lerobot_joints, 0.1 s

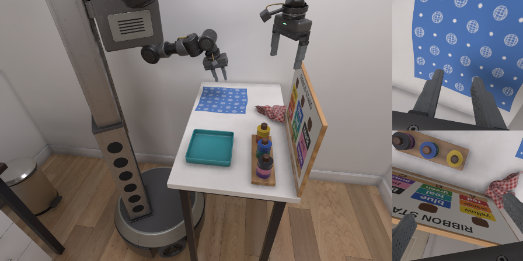R joints 110 44 -114 113 -76 10 157, 490 -313 1141, -1 0 -100, 0 100 0, 110. L joints 11 7 -43 107 7 -97 95, 450 81 903, 30 -1 -95, -81 53 -26, 36. Torso joints 906. Base. Camera -8 -901 1451, 23 74 -63, 94 -34 -6
{"right_j1.pos": 110.0, "right_j2.pos": 43.7, "right_j3.pos": -113.6, "right_j4.pos": 112.8, "right_j5.pos": -75.8, "right_j6.pos": 9.6, "right_j7.pos": 157.3, "right_grip.pos": 100, "left_j1.pos": 10.9, "left_j2.pos": 7.3, "left_j3.pos": -42.7, "left_j4.pos": 107.2, "left_j5.pos": 6.5, "left_j6.pos": -97.0, "left_j7.pos": 94.8, "left_grip.pos": 32, "t1.pos": 906.2, "forward.pos": 0.0, "left.pos": 0.0, "turn_left.pos": 0.0}

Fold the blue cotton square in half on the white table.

{"right_j1.pos": 110.3, "right_j2.pos": 44.5, "right_j3.pos": -113.5, "right_j4.pos": 114.3, "right_j5.pos": -75.8, "right_j6.pos": 9.2, "right_j7.pos": 158.0, "right_grip.pos": 100, "left_j1.pos": 11.1, "left_j2.pos": 7.9, "left_j3.pos": -44.1, "left_j4.pos": 108.0, "left_j5.pos": 6.5, "left_j6.pos": -97.3, "left_j7.pos": 96.1, "left_grip.pos": 32, "t1.pos": 906.2, "forward.pos": 11.1, "left.pos": 0.1, "turn_left.pos": 1.2}
